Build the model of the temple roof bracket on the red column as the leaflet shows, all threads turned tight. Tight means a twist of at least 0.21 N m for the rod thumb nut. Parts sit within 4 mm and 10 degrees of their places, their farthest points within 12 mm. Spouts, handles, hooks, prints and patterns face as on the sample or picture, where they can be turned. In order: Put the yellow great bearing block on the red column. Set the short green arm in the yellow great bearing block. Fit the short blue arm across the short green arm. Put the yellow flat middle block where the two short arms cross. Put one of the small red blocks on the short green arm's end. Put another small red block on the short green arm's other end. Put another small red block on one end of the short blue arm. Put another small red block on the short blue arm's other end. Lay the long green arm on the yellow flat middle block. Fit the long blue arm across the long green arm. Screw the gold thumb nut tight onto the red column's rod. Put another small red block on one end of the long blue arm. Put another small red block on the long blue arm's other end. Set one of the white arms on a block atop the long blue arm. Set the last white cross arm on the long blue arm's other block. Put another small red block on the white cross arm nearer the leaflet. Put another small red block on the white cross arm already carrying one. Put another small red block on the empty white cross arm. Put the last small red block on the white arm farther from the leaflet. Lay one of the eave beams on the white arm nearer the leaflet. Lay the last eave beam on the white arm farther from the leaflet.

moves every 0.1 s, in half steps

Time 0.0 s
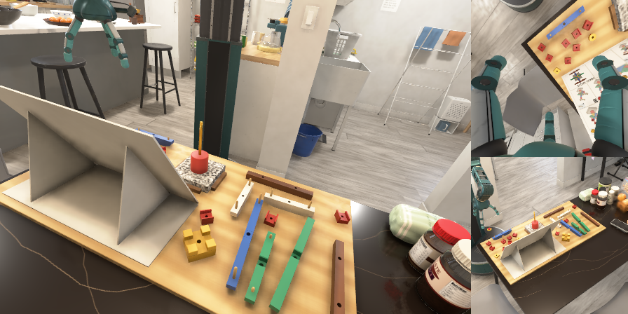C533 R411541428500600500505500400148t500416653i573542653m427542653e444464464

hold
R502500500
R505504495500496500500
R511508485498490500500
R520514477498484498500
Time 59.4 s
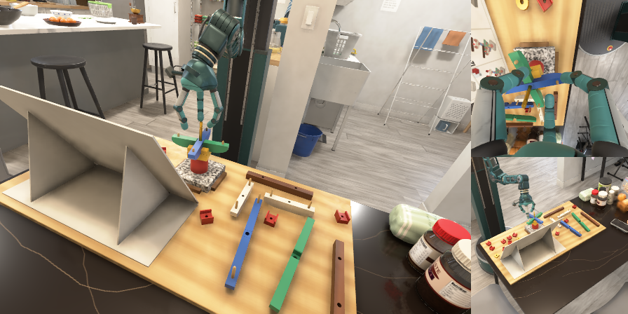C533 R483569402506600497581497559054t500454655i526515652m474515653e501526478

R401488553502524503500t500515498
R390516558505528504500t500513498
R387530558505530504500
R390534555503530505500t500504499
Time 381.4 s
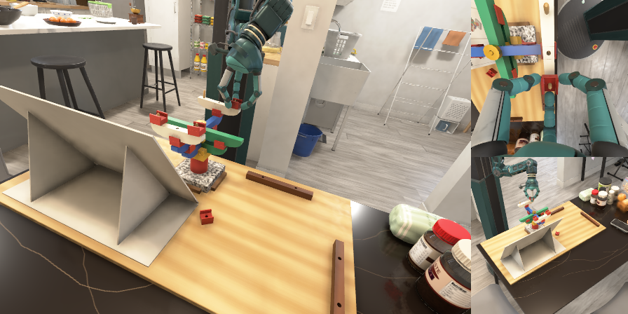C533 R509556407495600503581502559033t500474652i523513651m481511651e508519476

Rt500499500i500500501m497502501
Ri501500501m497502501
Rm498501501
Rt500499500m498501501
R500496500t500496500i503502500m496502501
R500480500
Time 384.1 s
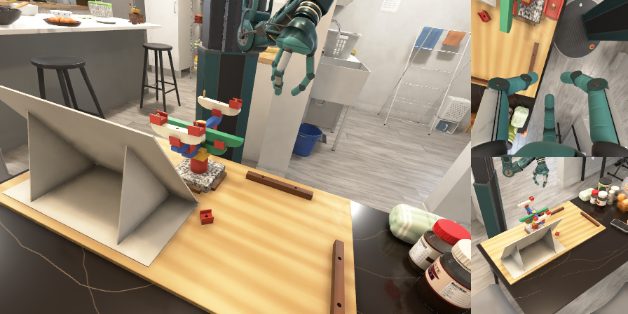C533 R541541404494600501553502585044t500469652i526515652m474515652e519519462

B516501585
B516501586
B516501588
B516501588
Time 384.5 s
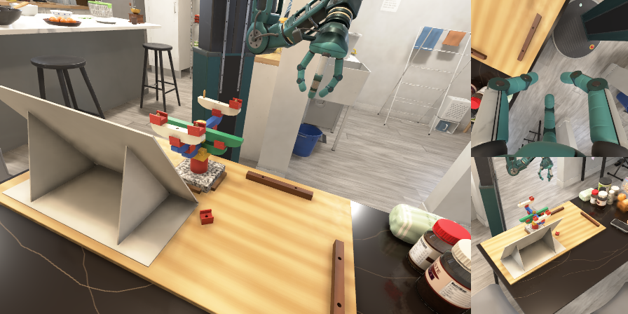C533 R563541408494600500531502595044t500469652i526515652m474515652e526519459

B516501587
B515501584
B515501582
B514501578
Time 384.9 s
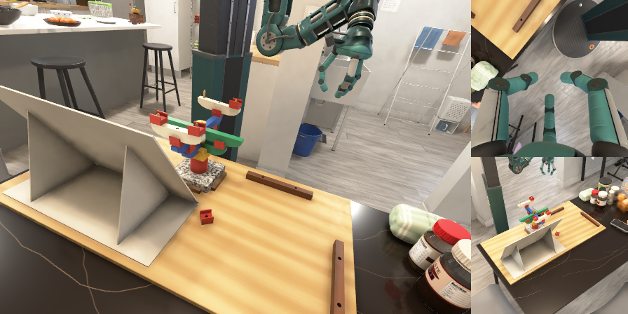C533 R581541416494600498508502600044t500469652i526515652m474515652e534519458

B513501573
B512501567
B512501560
B510501552
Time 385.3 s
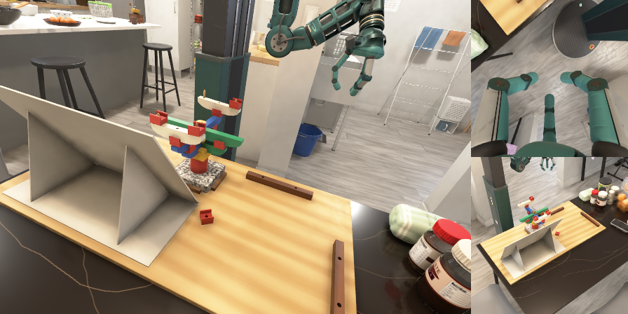C533 R594541426495600497489502599044t500469652i526515652m474515652e541519459

B508501544
B506501536
B505501527
B503500518
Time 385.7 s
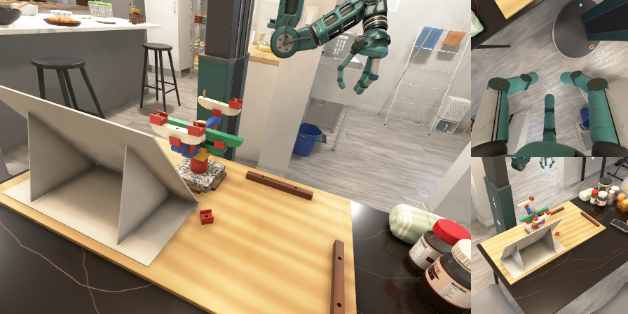C533 R600541432495600497480502598044t500469652i526515652m474515652e544519459

R499500498500502500500
B501500499
B503500491
B505500484
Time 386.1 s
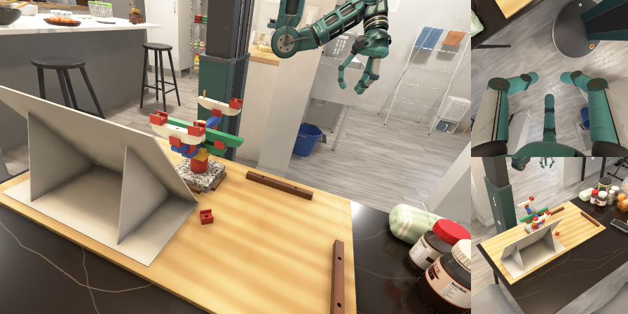C533 R601541432495600497481502598044t500469652i526515652m474515652e545519459

R502500499 B506500476
B508500469
R500500497 B510500462
B512500456
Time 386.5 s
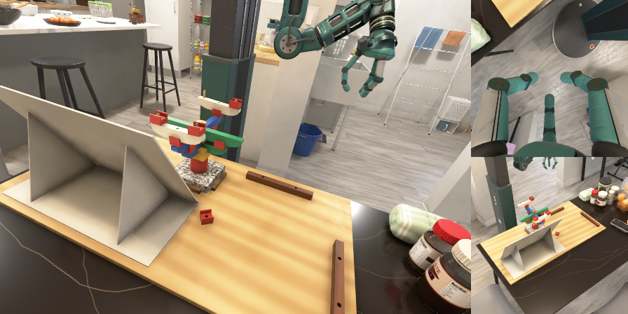C533 R601541423494600497490502599044t500469652i526515652m474515652e547519456

B513500449
B515500443
B516499437
B518499433
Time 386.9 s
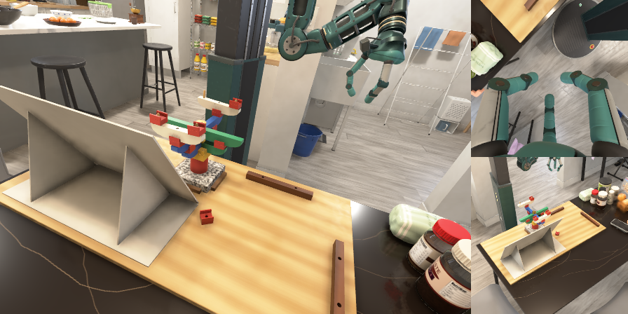C533 R598541409494600498506502600044t500469652i526515652m474515652e551519451

B519499428
B520499423
B521499418
R498500499 B522498415
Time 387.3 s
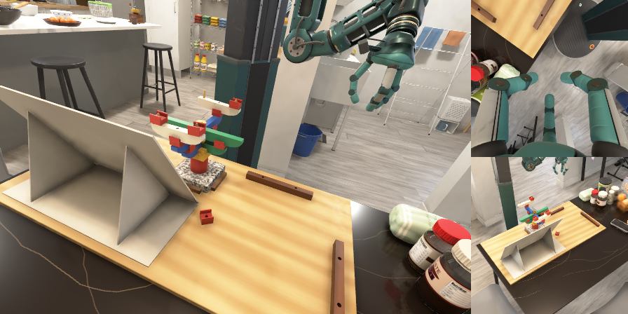C533 R592541392494600499528502596044t500469652i526515652m474515652e554519443

B523498412
B523498410
B524498410
B524498408
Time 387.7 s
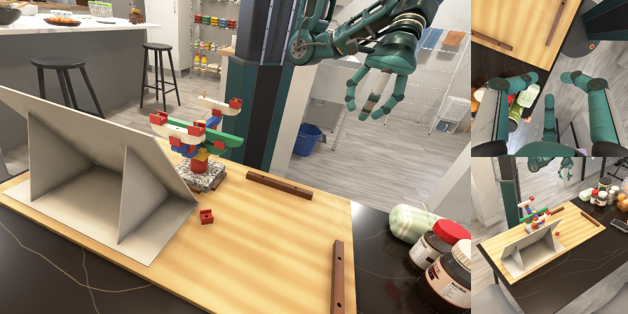C533 R580541373494600501551502586044t500469652i526515652m474515652e556519432

B524498408
B524498409
B524498409
B524498411
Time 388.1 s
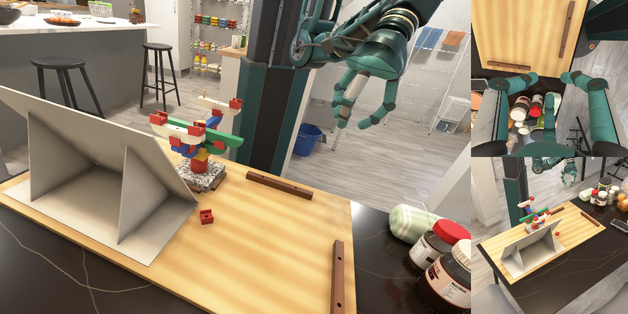C533 R563541358494600503571502570044t500469652i526515652m474515652e555519421

B523498413
B522498417
B521498419
B520498424
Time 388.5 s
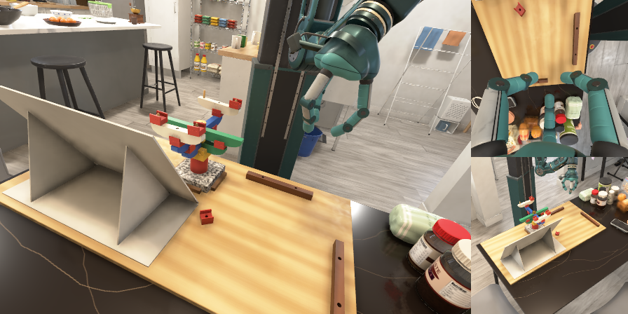C533 R545541349495600504585502552044t500469652i526515652m474515652e552519412

B519498428
B518498434
B517498440
B515499446
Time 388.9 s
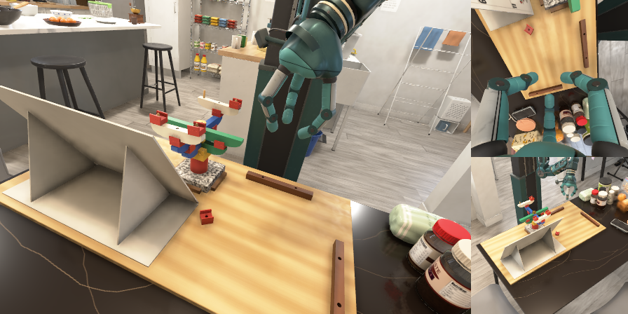C533 R529541344496600505594502535044t500469652i526515652m474515652e547519404

B513499452
B511499457
B510499463
B508499470
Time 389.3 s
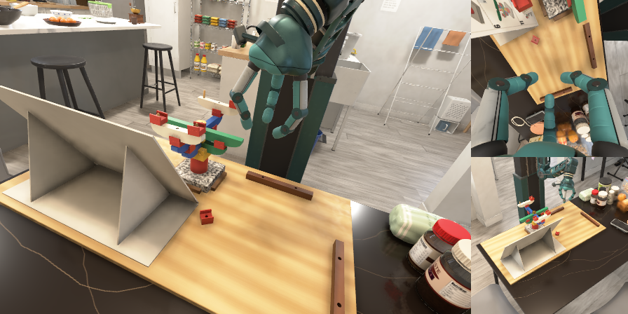C533 R518541343497600505597502524044t500469652i526515652m474515652e544519400

R502500499 B506499478
B504499485
B502499492
hold
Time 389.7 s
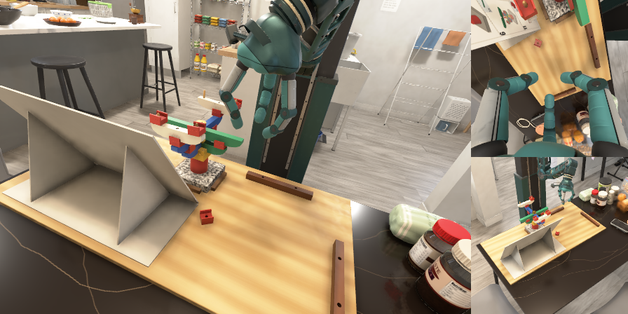C533 R515541342497600505598502520044t500469652i526515652m474515652e542519399

hold
R496518501501516502500 B500500500
R492542499502534503500
R485566493503554505500
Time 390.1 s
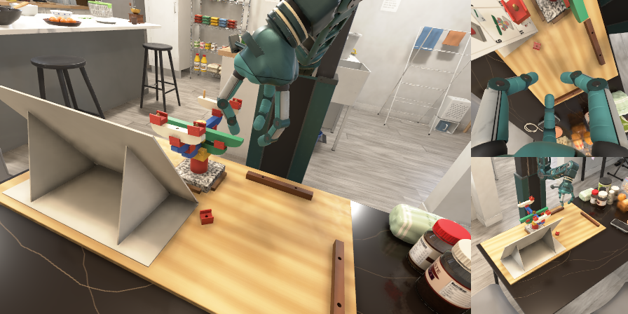C533 R514547343496600507600503505044t500469652i526515652m474515652e542519398

R480578489503564508500
R473586482501568512500
R470588475498564514500
R470590475494562512500
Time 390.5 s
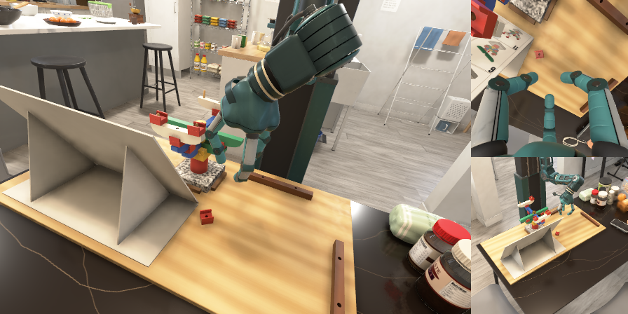C533 R509565339492599510591511460044t500469652i526515652m474515652e541519392

R473588475493560510500
R477586482494560509500
R480582489496560508500
R476576507499562508500
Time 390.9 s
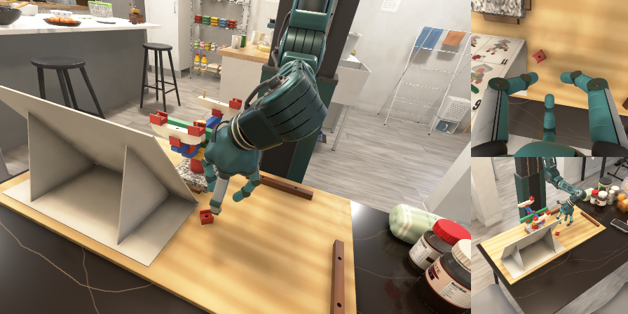C533 R504582336491599510565514426044t500469652i526515652m474515653e538517381

R467568523502562506500
R462554539506558505500
R464542545510548503500
R478528538510532503500
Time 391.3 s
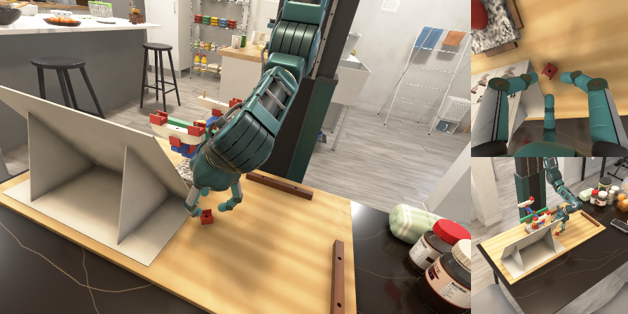C533 R497593344493598518533519408044t500469652i526515652m474515653e532515374

R495518523508516501500
R504508512
hold
R501500502502500499500
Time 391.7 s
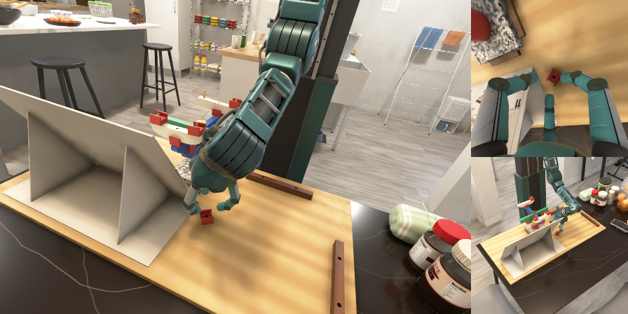C533 R497594346493597521529522407044t500469652i526515652m474515653e530514372

R500500500
hold
R500504500
R500518500
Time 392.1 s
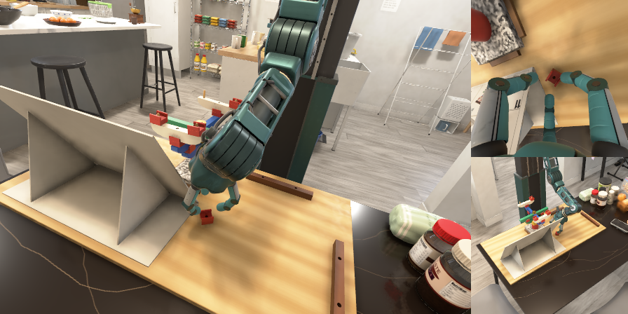C533 R497595346493597522529523407044t500469652i526515652m474515653e530514371

R499534498
R499540498
R499534498
R499526498
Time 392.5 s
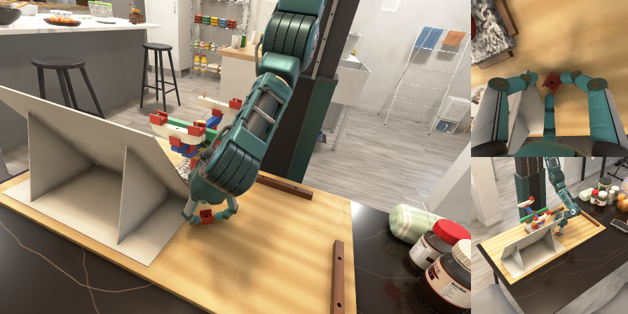C533 R497602346493597522529523407044t500469652i526515652m474515653e528511366

R500520500
R500514500
R501510502
hold
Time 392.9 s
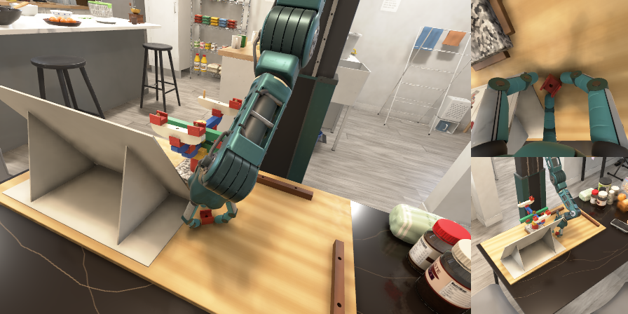C533 R497605346493597522529523407043t500469652i526515652m474515652e526510363

R502504499
hold
hold
Rt500502501i499499501m501499501
Rt500508500i494496500m506496500
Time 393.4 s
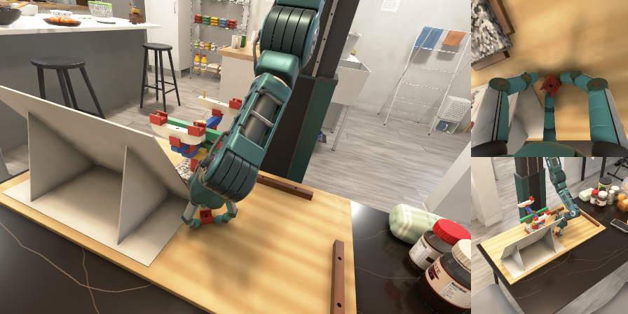C533 R497604346493597522529523407042t500471653i526515652m475514652e526509362

Rt500510500i492495500m504498500
Rt500505500i496498500m504497500
Rt500503500i496498500m504498500
Ri496498500
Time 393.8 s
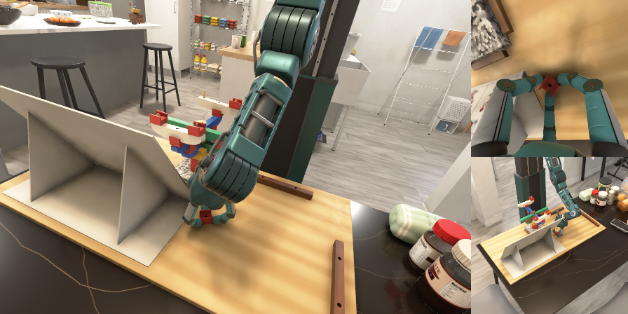C533 R497605345493597521529522407031t500478653i521512652m478512653e526509362

Ri499499500m501499500
Rt500504498i494497497m506497497
Rt500508496i490494495m510494495
Rt500509496i488493494m512493494
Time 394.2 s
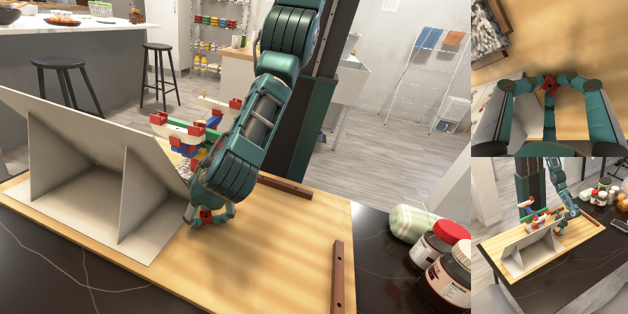C533 R497605345493597521529522407027t500481651i520512652m480512652e526509362

hold
hold
R500488503
R501474502500498500500
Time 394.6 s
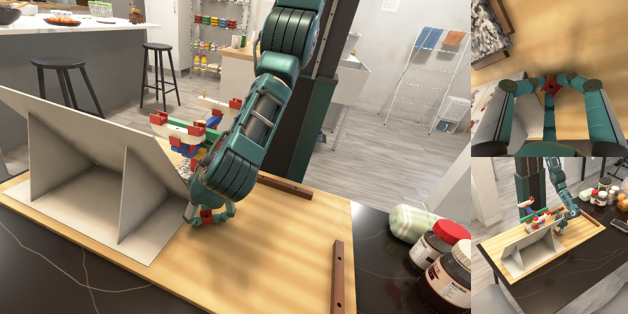C533 R497603346493597522529523407025t500484650i520511651m480512651e526510363

R500458500t500504498i488494495m512493495
R501448494497496500500t500503499
R499442478490490503500i488494495m512494495
R503438459482480506500i488494495m513494495
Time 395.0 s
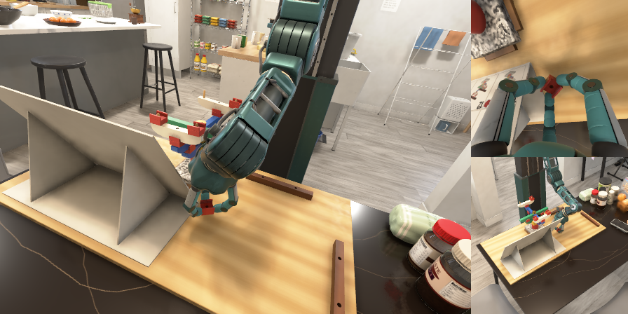C533 R497593343491598516534518408025t500484650i519511651m480512652e531514372

R504432436474474508500i488495495m513494494
R507426419466476511500i488495495m513494494
R499420408459488514500i488495495m513494494
R487420406454502515500i488495495m513494494
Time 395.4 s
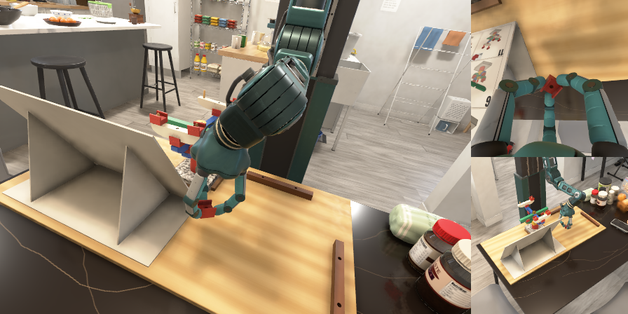C533 R497577325482598490544499410025t500484651i519511651m480512652e535516378

R472422412452520512500i488495495m513494495
R458426420450536509500i488495495m513495495
R449434435449546504500i488496495m513495495
R445442450451552500500i487496495m514495494
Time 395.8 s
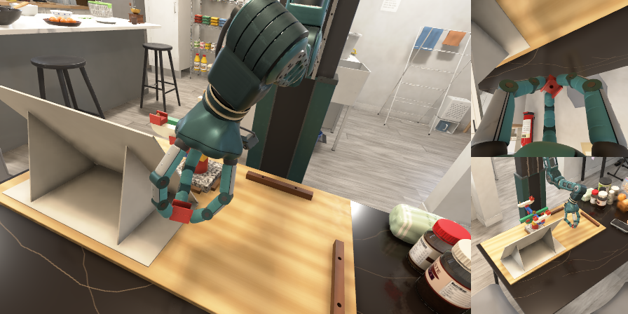C533 R488563309470588464521469407025t500484650i519511651m480512652e533515375

R447450464455554495500i487496495m514495494
R450454471457554491500i487496495m514495494
R455460478459554487500i487496495m514495494
R461464483460556482500i487496495m514495494
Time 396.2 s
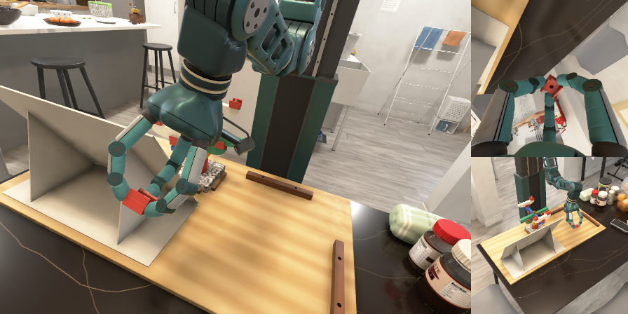C533 R478553303460578452484442420025t500484650i519511651m480512652e529514373

R466466487462556478500i487496495m514495494
R471468491464554477500i487496495m514495494
R477470495466554473500i487497495m514495494
R483472500466554470500i486497495m514495494
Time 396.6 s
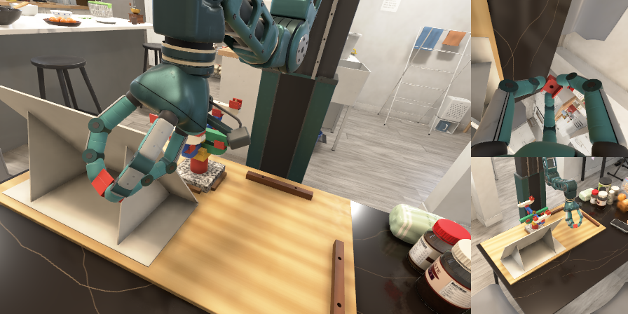C533 R472547302454574450446432450025t500484650i519511651m480512652e525513373

R488474504471554466500t500502499i486497495m514495494
R491476509473554465500i486497494m514496494
R492474513475554461500i486497494m514496494
R496474518477554460500i486497494m514496494
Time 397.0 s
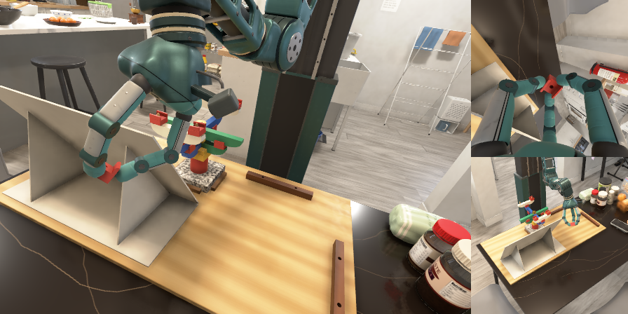C533 R470541304455576454418444489025t500483651i519511651m480512652e522513374

R496472522480552458500i487497495m514496495
R498472528482552457500i487497495m514496495
R497470537483552456500i486497495m514496495
R495468545485552454500i486497495m515496494
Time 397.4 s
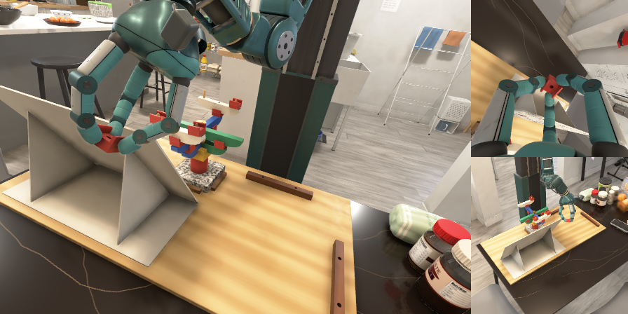C533 R470536310463583459408473527025t500483651i519511651m480512652e519513377

R493466556488554455500i486497495m515496494
R493464566489556456500t500501499i486497494m515496493
R493466576491558460500t500501500i485497494m515496494
R491468585495558462500i486498495m514497495
